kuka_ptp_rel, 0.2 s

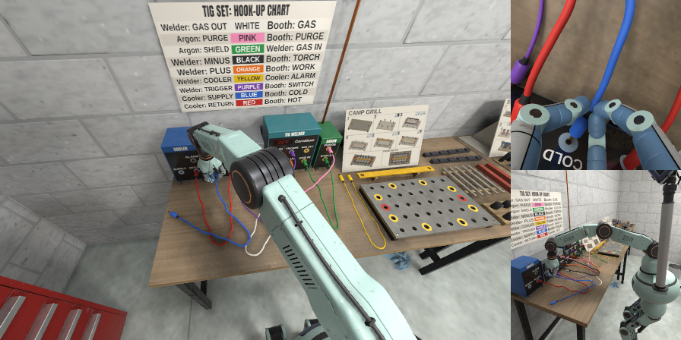R joints -27 58 47 -7 64 -58, 617 306 67, 10 -1 -99, 4 100 -1, 2, tips 0 -15 147, 4 3 147, -5 4 143. Torso joints 283. Base. Head -8 46. Camera 49 199 685, 69 -10 -72, -14 -99 0

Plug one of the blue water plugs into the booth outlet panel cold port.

GRIP(24.2)
SET_thumb({thumb_x 0.0, thumb_y 4.7, thumb_z -4.1})
SET_index({index_x -5.6, index_y -3.0, index_z -8.1})
SET_middle({middle_x 5.7, middle_y -3.5, middle_z -6.1})
